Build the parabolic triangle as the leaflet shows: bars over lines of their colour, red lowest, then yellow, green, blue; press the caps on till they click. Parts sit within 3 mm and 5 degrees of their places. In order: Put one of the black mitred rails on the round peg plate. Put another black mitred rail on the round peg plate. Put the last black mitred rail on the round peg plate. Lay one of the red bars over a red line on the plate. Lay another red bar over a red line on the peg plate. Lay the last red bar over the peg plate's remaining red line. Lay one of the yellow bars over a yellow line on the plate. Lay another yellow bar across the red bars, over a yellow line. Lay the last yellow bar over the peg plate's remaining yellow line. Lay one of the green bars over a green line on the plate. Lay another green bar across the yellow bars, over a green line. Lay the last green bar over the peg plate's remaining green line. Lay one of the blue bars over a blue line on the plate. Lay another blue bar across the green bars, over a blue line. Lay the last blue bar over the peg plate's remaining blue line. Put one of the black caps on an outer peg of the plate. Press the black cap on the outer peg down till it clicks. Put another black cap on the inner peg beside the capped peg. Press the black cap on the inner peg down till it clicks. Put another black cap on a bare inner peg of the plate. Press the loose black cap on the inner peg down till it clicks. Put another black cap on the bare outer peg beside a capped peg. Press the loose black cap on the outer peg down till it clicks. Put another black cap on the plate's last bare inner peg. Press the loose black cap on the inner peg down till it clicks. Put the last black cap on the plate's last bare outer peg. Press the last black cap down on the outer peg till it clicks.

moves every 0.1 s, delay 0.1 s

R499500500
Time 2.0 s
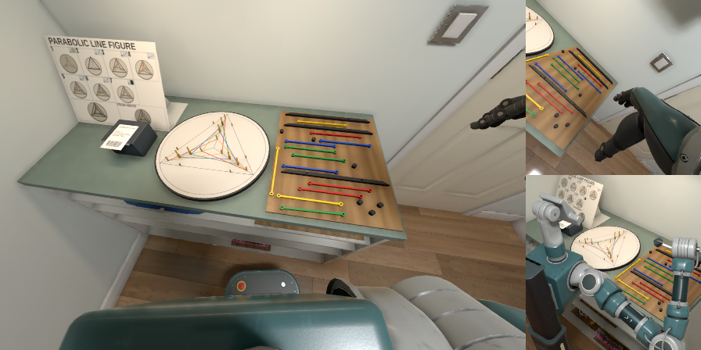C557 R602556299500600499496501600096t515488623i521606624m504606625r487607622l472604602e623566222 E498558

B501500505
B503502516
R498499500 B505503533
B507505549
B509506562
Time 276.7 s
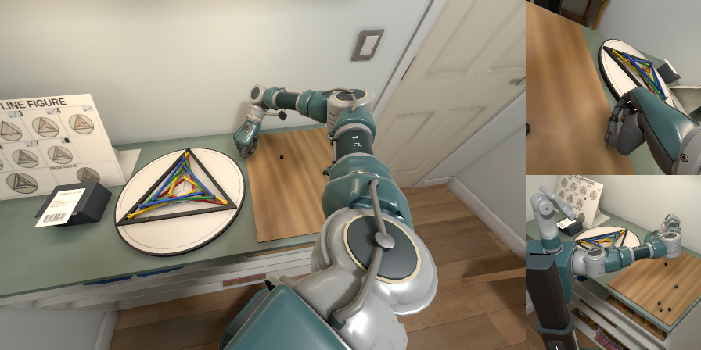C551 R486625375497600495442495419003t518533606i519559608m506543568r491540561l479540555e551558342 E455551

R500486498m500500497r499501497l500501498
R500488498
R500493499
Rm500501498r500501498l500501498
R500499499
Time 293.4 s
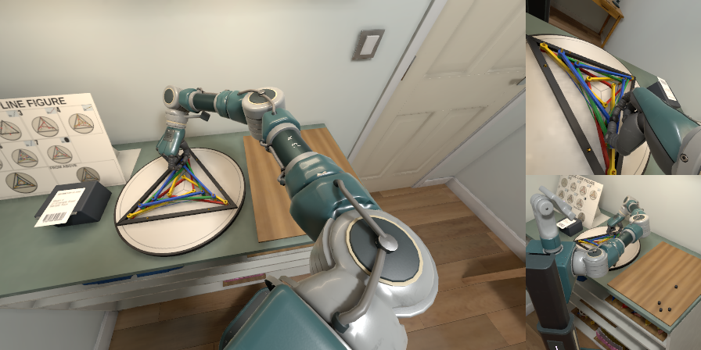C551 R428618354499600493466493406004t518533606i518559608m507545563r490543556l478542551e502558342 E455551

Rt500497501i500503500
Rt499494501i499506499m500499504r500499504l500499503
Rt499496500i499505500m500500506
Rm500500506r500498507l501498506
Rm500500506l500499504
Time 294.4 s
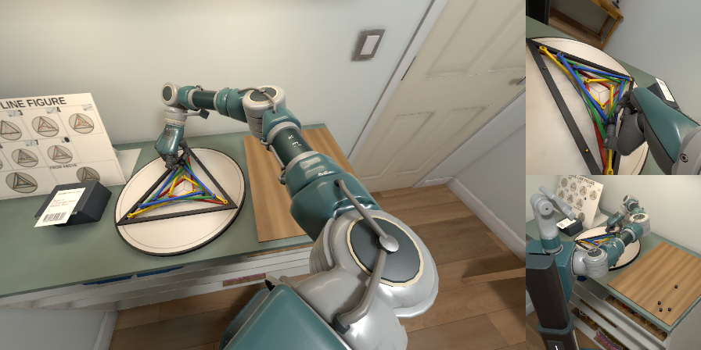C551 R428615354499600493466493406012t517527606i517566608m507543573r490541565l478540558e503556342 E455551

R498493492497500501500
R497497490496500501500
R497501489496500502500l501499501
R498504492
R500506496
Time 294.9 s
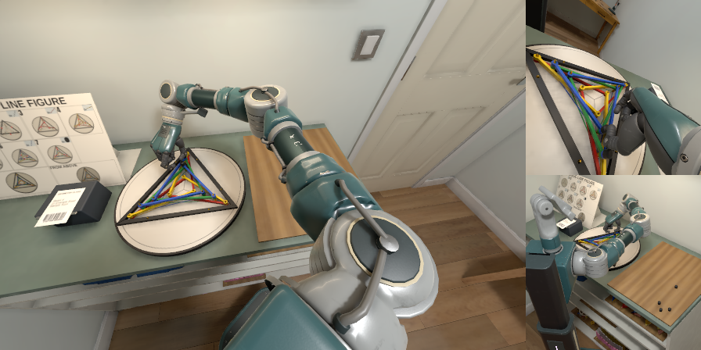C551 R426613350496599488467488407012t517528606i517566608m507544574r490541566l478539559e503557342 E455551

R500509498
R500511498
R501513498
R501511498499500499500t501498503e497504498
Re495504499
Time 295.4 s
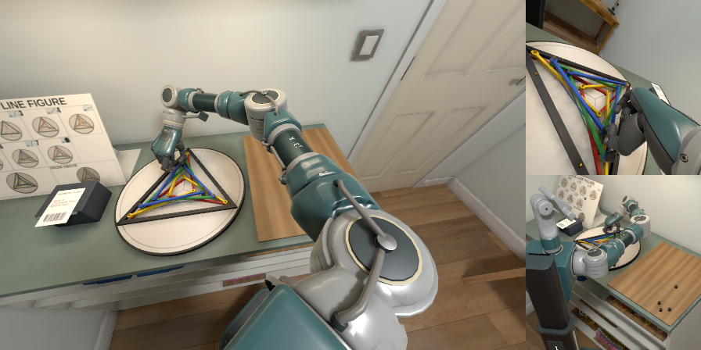C551 R426615350495599488466487407011t517529603i517566608m507544574r490541566l479539560e503558342 E455551

R500510497t501496504
Rt501496505
R500508497t501495505
R500503497t501495506
R501496497t501495506
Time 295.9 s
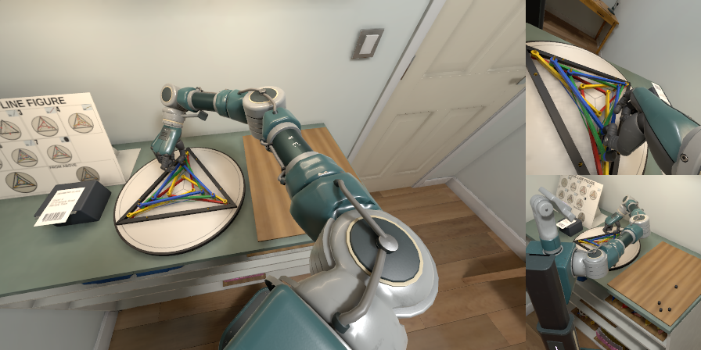C551 R425614350496599488466487407011t517529603i517566608m507544574r490541566l479539560e502557342 E455551

R501488497t500495506
R506485498
R515488498t499500500
R530495499t500503497e532494507
R545500500501500500500e545495509
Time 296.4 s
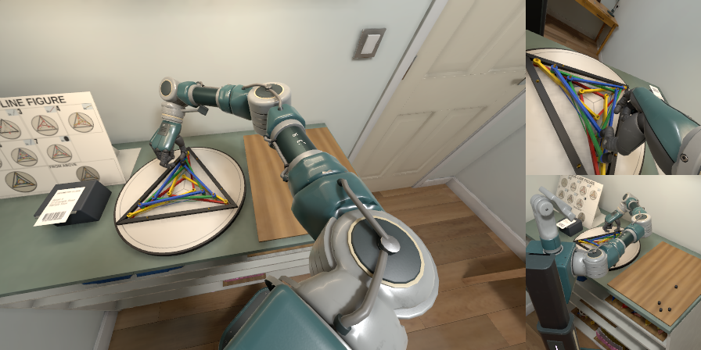C551 R429610349496599487466487407016t518524610i517566608m507544574r490541566l479539560e507555343 E455551

R555501501t500502498e555496507
R559503501e557499503
R558502501
R558503501501500499500
R558504500
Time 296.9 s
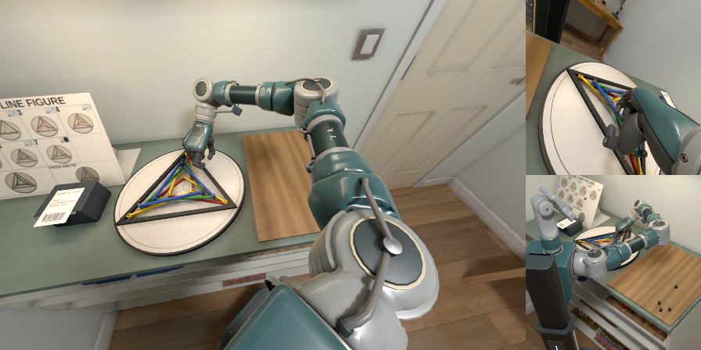C551 R455611351496599489466488407013t517527607i517566608m507544574r490541566l479539560e533553346 E455551

R558504500
R558504501
R558504501501500499500e545499485
R558504501e543498483
R558504501e540499481
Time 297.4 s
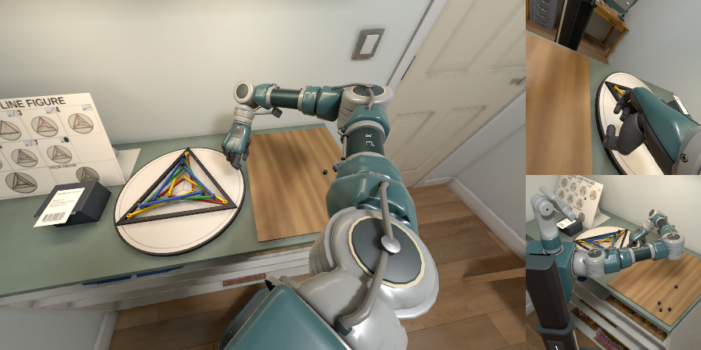C551 R485613352496600491466490406013t517527607i517566608m507544574r490541566l479539560e559554340 E455551

R558505501500500499500
R558505501
R558506500501500499500
R558506501
R558506501501500499500
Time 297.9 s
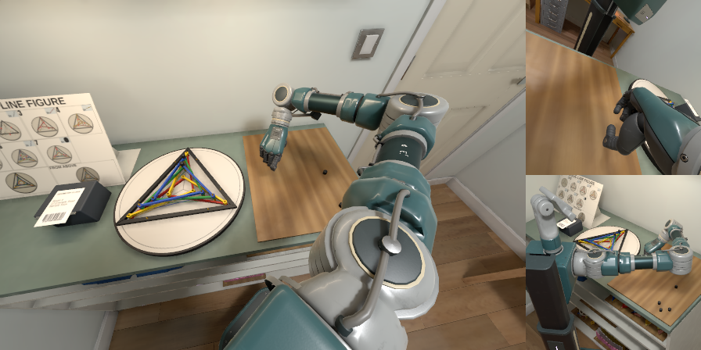C551 R514615353497600492466492406013t517527607i517566608m507544574r490541566l479539560e579554328 E455551

R557506501501500499500
R557507501
R557507501501500499500
R550507500
R536507499e509502488
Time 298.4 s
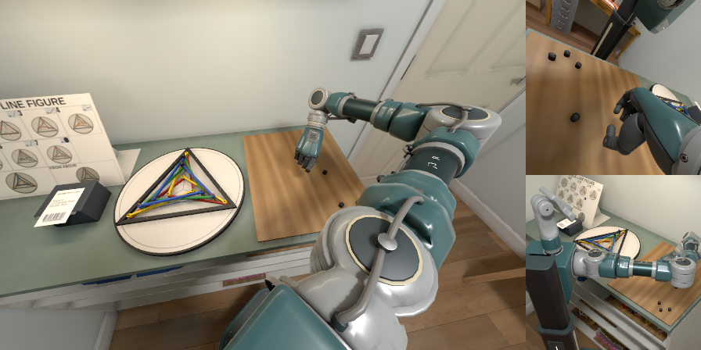C551 R544619355497600494465493406013t517527607i517566608m507544574r490541566l479539560e592554316 E455551

R520505499
R508502500
hold
hold
hold
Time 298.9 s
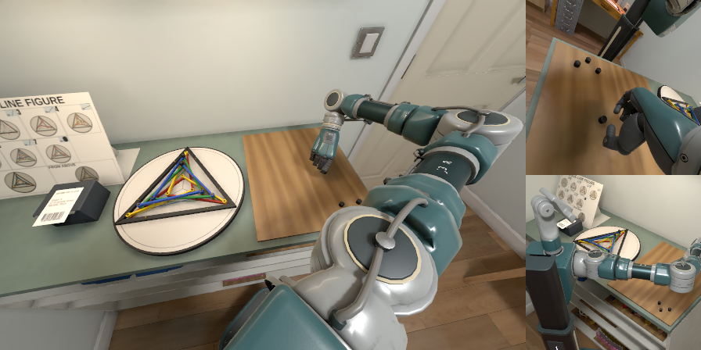C551 R554620355498600494465494406013t517527607i517566608m507544574r490541566l479539560e594553313 E455551

hold
R505506496
R509513494
R508515495
R503512498
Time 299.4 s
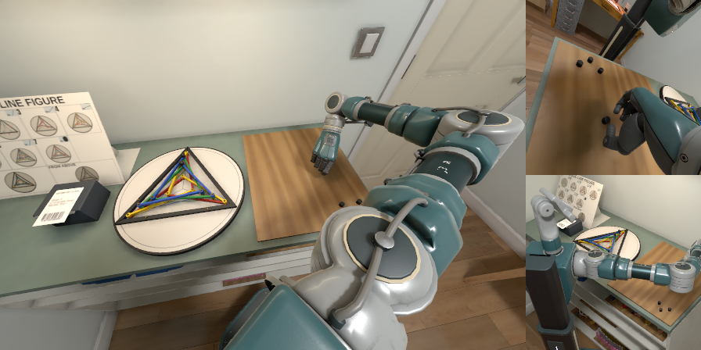C551 R556623354498600494466494406013t517527607i517566608m507544574r490541566l479539560e595553312 E455551

R500509499
R499506499
hold
hold
Rt500502500i500497500
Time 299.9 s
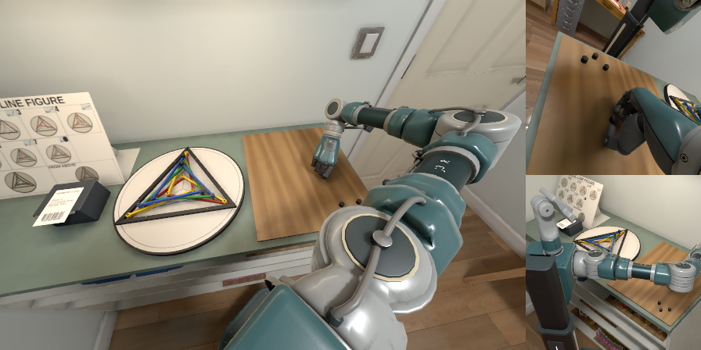C551 R557627354498600495465494406013t517527606i517566608m507544574r490541566l479539560e594553313 E455551

Rt500504500i501495500
Ri501495500
R499501498i501495500
Rt500504501i500495500
Ri500495500
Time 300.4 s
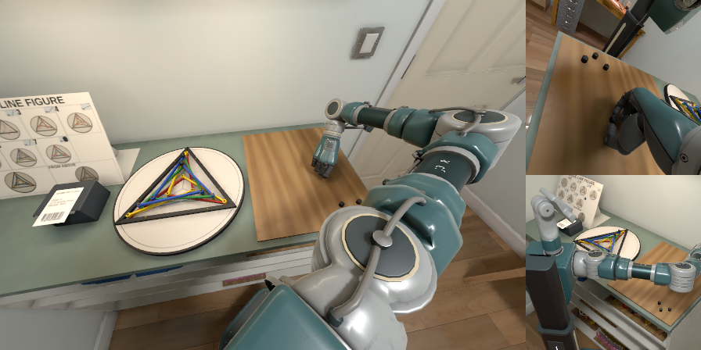C551 R557627354498600495465494406007t517530606i518560608m507544574r490541566l479539560e594553313 E455551

Rt500504500i500495500
Rt500500499i500499499
Rt501502499i501497498m500500499r500500498l500500499
Rt501504498i501496497m500500497r500500497l500500497
Rl501500497
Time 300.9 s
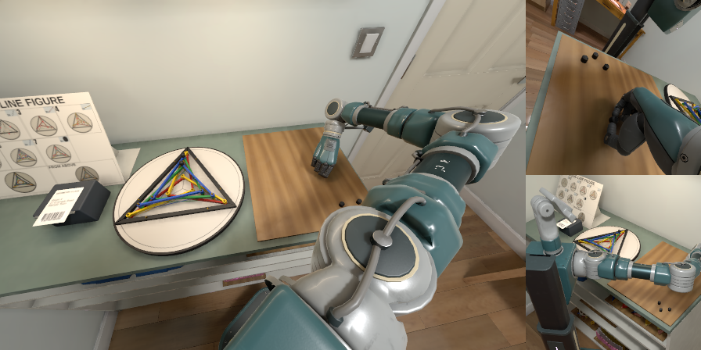C551 R557627354498600495465494406004t518531606i519558608m507544573r490541566l479539559e594553313 E455551

R500498498t500504499i501495498m500500497r500500497
R500495498m500500497r500500497l501501497
R500491498m500500497
R500489498i501494497m500500497r500500497l500500498
R499487499m500500497r500500497l500500498
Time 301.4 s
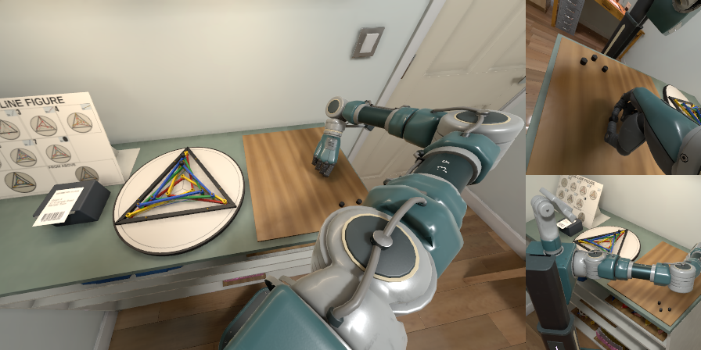C551 R557625354498600494466494406003t518533606i519558608m507544568r490540561l479540555e595553312 E455551

R499486499
R500486499m500500497r500501497l500501498
R500488499
R500493499
R499497499m500501498r499501499l500501499
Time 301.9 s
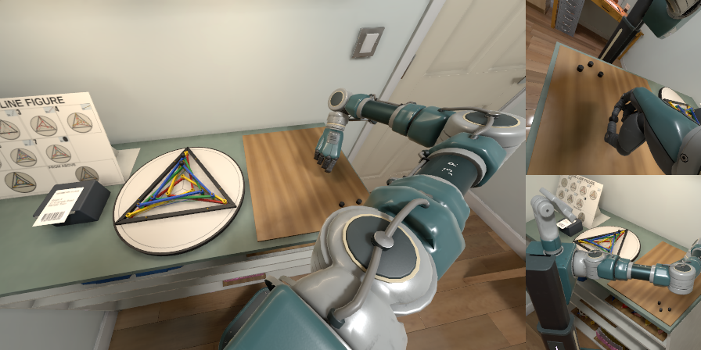C551 R557619354498600494465494406003t518533606i519558608m507544564r491541557l479540552e596553311 E455551

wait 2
Rr500501499
R498499498
R491497497500499500500
R481495494
R465493490500498500500
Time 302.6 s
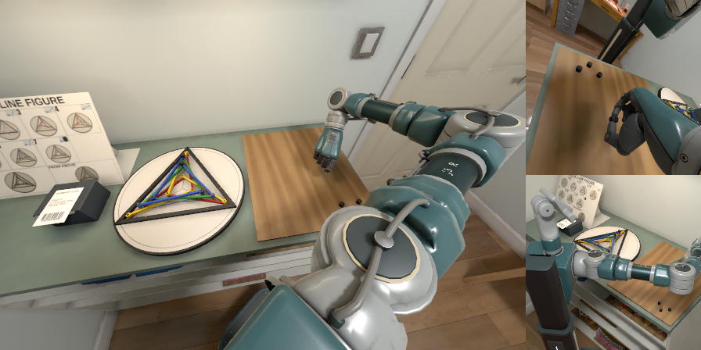C551 R555618353498600494466494406003t518533606i519558608m507545563r490543556l478541551e596552311 E455551

R453493487500497500500
R447493486500496500500
R447495486500496500500
R447495485500496501500
R446495485500497501500
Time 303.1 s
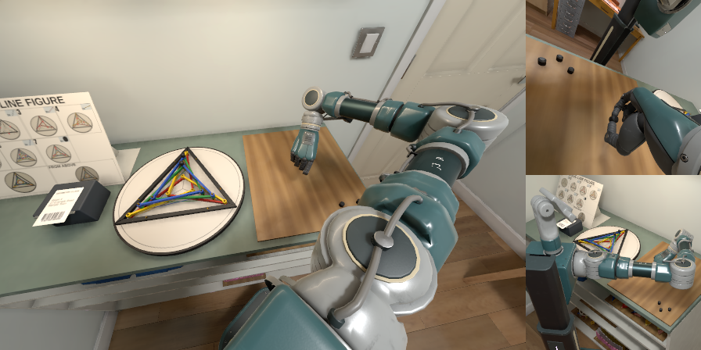C551 R533615348499600494471494404003t518533606i519558608m507545563r490543556l478541551e591553317 E455551

R447496485500497501500
R447496485500496500500e473499524
R447496485500496500500
R447496485501496501500
R448497485501497501500
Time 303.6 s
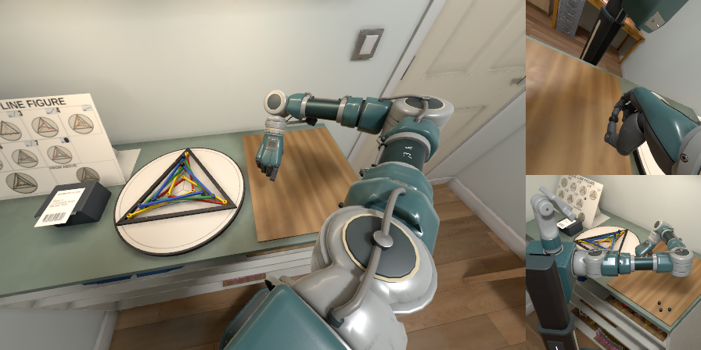C551 R506615340499600494478494403003t518533606i519558608m507545563r490543556l478541551e577555330 E455551

R448497485500497501500
R447497485500496501500
R447498485500496500500
R447498485500497500500e452487518
R448498485500497501500e450485515
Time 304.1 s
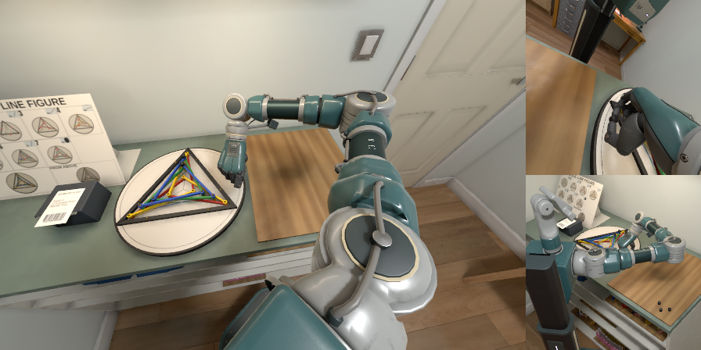C551 R479614333499600494484494401003t518533606i519558608m507545563r490543556l478541551e557558340 E455551

R448498486501496501500e451491511
R451501485501496500500e452501508
R462501489
R476502492500499501500
R489501496500499501500
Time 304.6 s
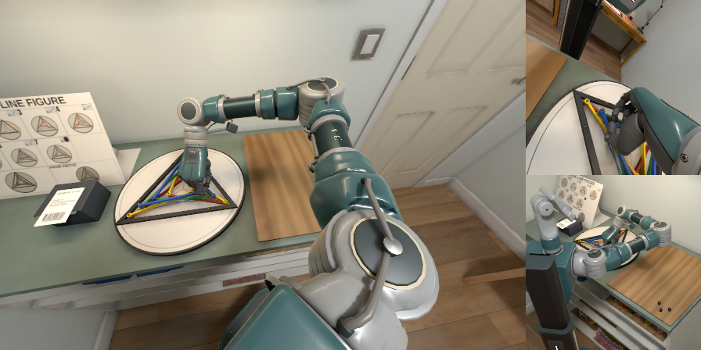C551 R455613326500600494490494401003t518533606i519558608m507545563r490543556l478541551e533553346 E455551

R496500498
hold
R499500498
hold
hold
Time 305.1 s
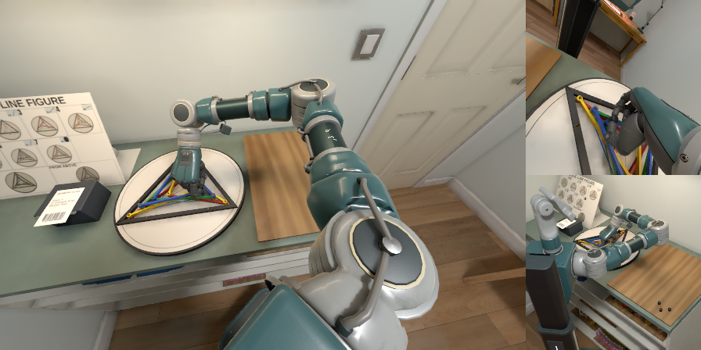C551 R452614326500600494491494401003t518533606i519558608m507545563r490543556l478541551e529554346 E455551

R500501499
R500502499
R500503499
R500503499
R500504499
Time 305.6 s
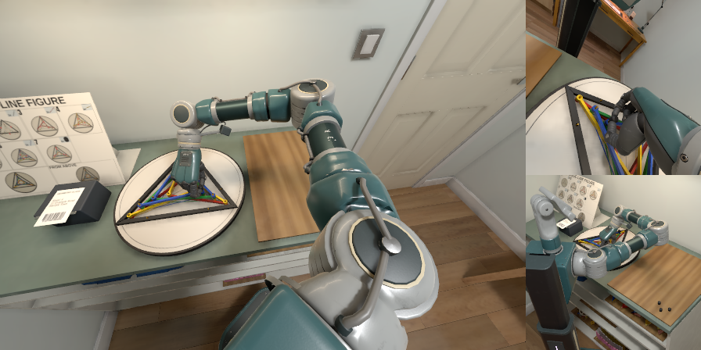C551 R451614326500600494491494401003t518533606i519558608m507545563r490543556l478541551e529554346 E455551

R500504499
R500504499
R500504499500500500500
hold
hold
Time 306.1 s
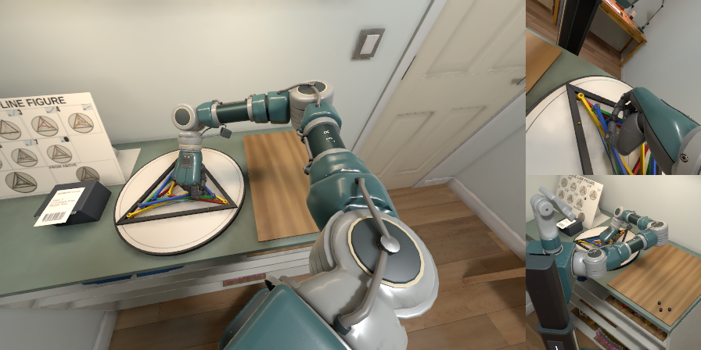C551 R451617326500600494491494401003t518533606i519558608m507545563r490543556l478541551e529555346 E455551

hold
Rt500501499i500497498
Rt500501500i500499500
Rt500499500i500501500
Rt500498500i500502500
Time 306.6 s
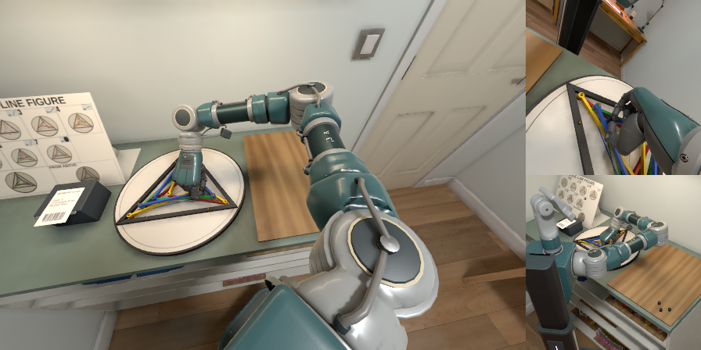C551 R451617326500600494491494401004t518533606i518559609m507545563r490543556l478541551e529555346 E455551

Rt500497501
Rt500496501i500503500
Rt499494501i499507499m500499504r500500503l500500502
Rt499497499i499506499m500499506r500499504l500499503
Rm500500506r500497504l500498506
